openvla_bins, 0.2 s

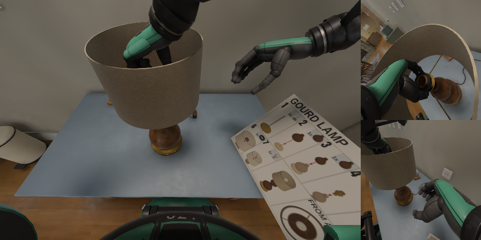R 177 -100 328, -47 76 45, -57 -65 50, 47, tips 15 16 124, 21 78 125, 4 78 125, -13 78 122, -27 80 110. L -68 -107 320, 0 60 80, 94 28 -21, 49, tips 15 -16 124, 24 -80 126, 7 -79 125, -10 -42 56, -22 -42 51. Base. Head 0 45. Camera 550, 0 -60 -80

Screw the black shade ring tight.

128 128 128 128 128 128 126 128 128 128 128 128 128 128 128 128 128 128 128 128 128 128 128 129 129 128 128 128 91 128 128 128 128 128 128 128 128 128 128 128 128 128 128 128 128 128 128 128 128
